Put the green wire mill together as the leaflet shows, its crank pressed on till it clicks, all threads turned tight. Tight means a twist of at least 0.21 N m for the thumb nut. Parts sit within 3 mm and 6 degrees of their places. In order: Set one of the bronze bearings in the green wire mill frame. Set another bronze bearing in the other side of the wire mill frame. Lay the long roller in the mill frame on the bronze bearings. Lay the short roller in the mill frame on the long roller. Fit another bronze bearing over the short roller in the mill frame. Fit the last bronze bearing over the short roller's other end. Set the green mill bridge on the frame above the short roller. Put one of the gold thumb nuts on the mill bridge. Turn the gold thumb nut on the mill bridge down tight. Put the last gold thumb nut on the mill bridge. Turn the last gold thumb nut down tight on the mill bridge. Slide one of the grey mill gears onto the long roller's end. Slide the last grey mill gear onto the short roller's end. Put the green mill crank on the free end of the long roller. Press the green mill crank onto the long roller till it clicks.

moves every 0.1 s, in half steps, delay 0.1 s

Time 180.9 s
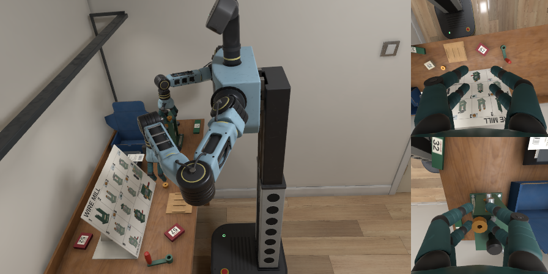C536 R429721597500600500401500517019t519482631i519518631m481519631r481480631e501670625 L441689455500600500480500402037t519527631i519474631m481474631r481526631e480639390

R487504515500634500500r500528488
R488504519500634500500
R493504520500634500500m500471487r500528487
R494502522500626500500t500494500i500506500m500477489r500523489
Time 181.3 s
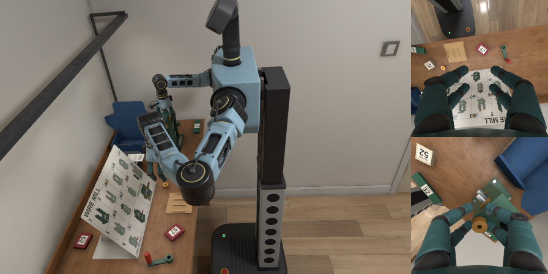C536 R426721599500600500441500581019t519482631i519518631m481519631r481480631e500677619 L441689455500600500480500402037t519527631i519474631m481474631r481526631e481639390

R498492517501590501500m500478489r500522489e496512486
R502480510501542501500r500521489e494484516
R505474497501472501500m500479490r500521490e493452547
R509474490501414501500t500499500m500481490r500521490e492442551
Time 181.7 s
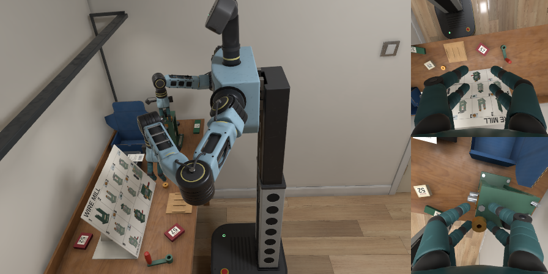C536 R425721601500600500483500599030t519477631i519523631m481519631r481479631e500680616 L441689455501600500480500402037t519527631i519474631m481474631r481526631e481639390

R518478489500376500500m500482491r500520491e497442548
R525488493501362499500t500504500i500495500m500491497r500512496
R524494503500358500500m500509504r500495502
R522500509500356500500t500504500i500495500m500514506r500488505
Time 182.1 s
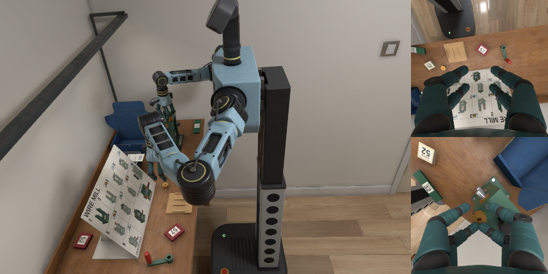C536 R428717599499600501425499566028t519478631i519522631m481506625r481492626e500671625 L442688455500600500480500402037t519527631i519474631m481474631r481526631e481639390

R515500513499356499500t500504500i500495500m500512505r500488504
R511500515499356499500t500504500
R506498511500358500500t500504499i500493497m500495499r500506499
R505498507500358500500t500502501i500499500m500497501r500503501
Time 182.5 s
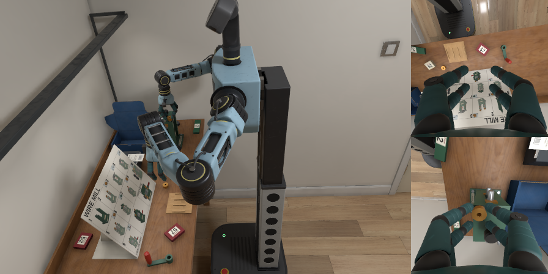C536 R430718601500600500401500489017t519483631i519517631m481519631r481480630e501663630 L441688456500600500480500402037t519527631i519474631m481474631r481526631e481639390

R503498503500358500500t500501500
R501498501500358500500t500505499i500492498m500494498r500506498
R501498499500356500500t500501500i500501500m500500501r500501500
R501498499500356500500t500499500m500501500
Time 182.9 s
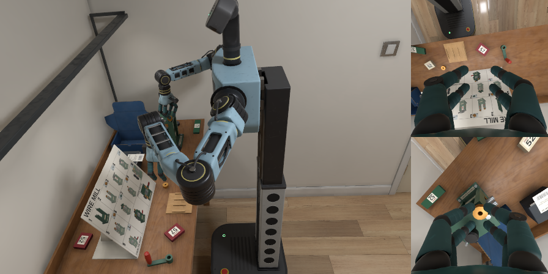C536 R430718602500600500440500420010t519486630i519512630m481513630r481486630e501658633 L441688455500600500480500402037t519527631i519474631m481474631r481526631e481639390

R503498500500356500500i500504501m500503501r500498501
R503500500500358500500
R503506500500358500500
R503512500500358500500
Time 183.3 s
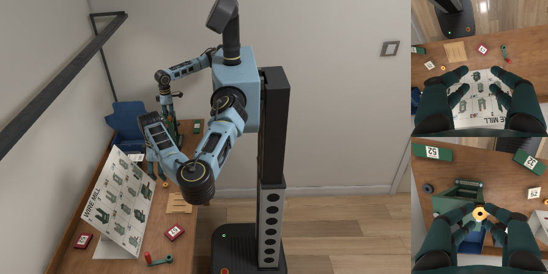C536 R430718602500600500519500402015t519484631i519515631m481515631r481485631e500654634 L441688455500600500480500402037t519527631i519474631m481474631r481526631e481639390

R503516500500356500500
R501514499499356501500t500504500i500496500m500495500r500504500
R501512499499356501500
R503510500500372500500t500504500
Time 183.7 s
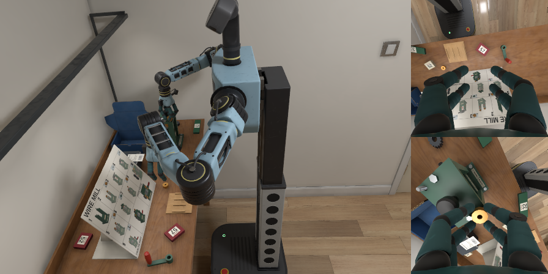C536 R430720602501600500586499448012t519486631i519514631m481514631r481486631e499653634 L441688455500600500480500402037t519527631i519474631m481474631r481526631e481639390

R503506500501450501500t500501499i500497499m500497499r500503499
R503502500501538501500t500507497i500488495m500488495r500513495
R503500500500606500500t500514493i500478488m500478488r500523488
R501500501500634500500t500518491i500474484m500472483r500528483
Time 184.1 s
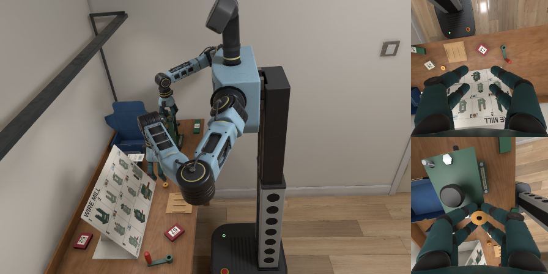C536 R430721602500600500592500460000t519491629i519507629m481509630r481491630e499653634 L442689455500600500480500402037t519527631i519474631m481474631r481526631e481639390

R501500501500642500500t500517491i500476485m500473483r500527483
R503498503500644500500t499513493m500477485r500524485
R503496503500644500500t499510495i500479488m500480488r500521488
R503496503500644500500t499508496i500481489m500482489r500519489
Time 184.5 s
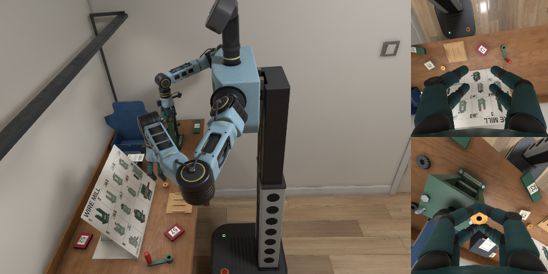C536 R430722602500600500542500409000t520497626i519504627m481503627r481496628e499655634 L441689455500600500480500402037t519527631i519474631m481474631r481526631e481639390

R503496503500644500500t499507497i500483491m500484491r500517490
R503498503500644500500t498506498i500485492m500486492r500516492e507526490
R503498503500644500500t498505498i500487493m500488493r500513493
R503498503500644500500t498503499i500489495m500490495r500511495
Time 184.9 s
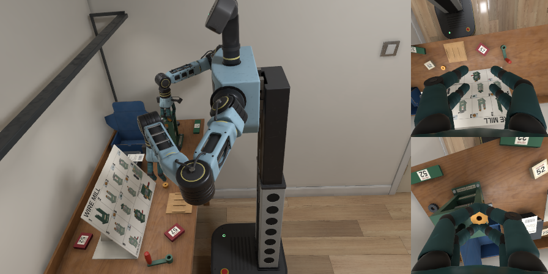C536 R430722602500600500461500408000t520497627i519505628m481504628r481495628e500657633 L441689455500600500480500402037t519527631i519474631m481474631r481526631e481639390

R503498503500644500500t499502500i500492497m500493497r500508496
R503498503500644500500t499500500i500495498m500496498r500505498
R504498501500644500500t499499501i500497499m500498499r500503499
R504500501500644500500t499498501i500498500m500499500r500501500
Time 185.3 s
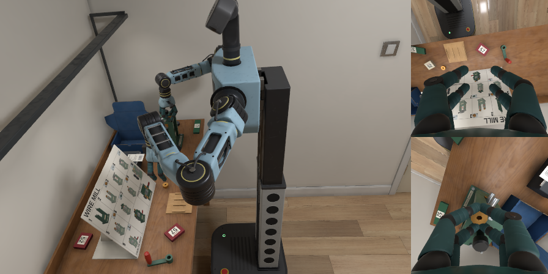C536 R430721602500600500406500467000t520495628i519506629m481505629r481494629e501662631 L441689455500600500480500402037t519527631i519474631m481474631r481526631e481639390

R504500501500644500500t499498501i500499500m500501500r500501500
R504500501500644500500t499497501i500500501r500499500
R504500501500644500500m500502500r500499500
R504500501500644500500t499497501i500501500m500502501
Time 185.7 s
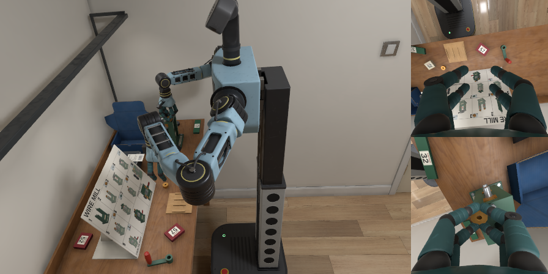C536 R430721602500600500412500548000t520494629i519507630m481506629r481494630e503667628 L441689455500600500480500402037t519527631i519474631m481474631r481526631e481639390

R504500501500644500500i500501500r500498500
R504500501500642500500m500503501
R503500500500642500500i500502501r500498501
R503500500501644499500t499498501m500503501e499540462
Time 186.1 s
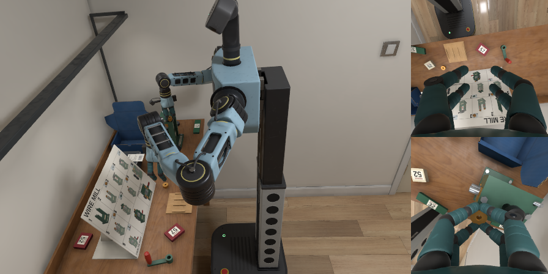C536 R430721602500600500486500599000t520493629i519507630m481506629r481492630e504676621 L441689455500600500480500402037t519527631i519474631m481474631r481526631e481639390

R503500500501644499500t499496501i500503501m500505501r500497501e497524476
R503500500501636499500t499494502i500506501m500508502r500494501e498518482
R501500501500596500500t499492501i500508501m500509502r500492501
R501500501500552500500t499493501i500509501m500509502r500492501
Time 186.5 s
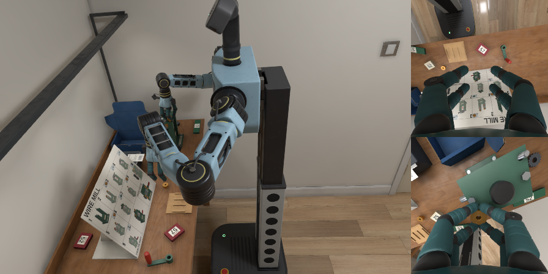C536 R430721602500600500554499584001t520490630i519508630m481509630r481491630e504679618 L442689455500600500480500402037t519527631i519474631m481474631r481526631e481639390

Rt499494501i500508501m500506501r500493501
Rt499497501i500503501m500503501r500495501
Rt500499500m500501500
Rt500501500r500499500
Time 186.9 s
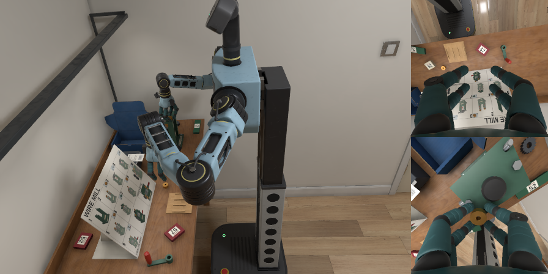C536 R430722602500600500565499576017t518483631i519516631m481516631r481483631e504681616 L441689455500600500480500402037t519527631i519474631m481474631r481526631e480639390

R503498500500476500500i500499500r500501500
R503494500500432500500r500502500
R503490500500390500500
R503486500499366501500
